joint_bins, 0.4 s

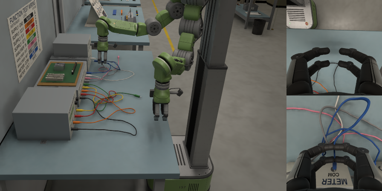R joints -7 6 34 60 139 120 55, 547 -137 47, 4 0 -100, -2 100 0, 0, tips 19 -4 129, 18 5 129, -18 8 129, -18 -7 129. L joints 64 -3 28 89 118 150 -36, 251 545 86, 0 -1 -100, -1 100 -1, 20, tips 18 18 131, 18 -18 130, -18 -19 130, -18 18 131. Torso joints 820. Base. Camera 411 1590 781, -7 -87 -49, -100 5 5

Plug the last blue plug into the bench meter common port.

129 126 131 120 133 118 135 1 128 124 133 128 134 136 128 135 136 128 122 137 128 128 128 128 128 128 128 41 128 128 128 128 128 128 128 128 128 128 128 128 128 128 128 128
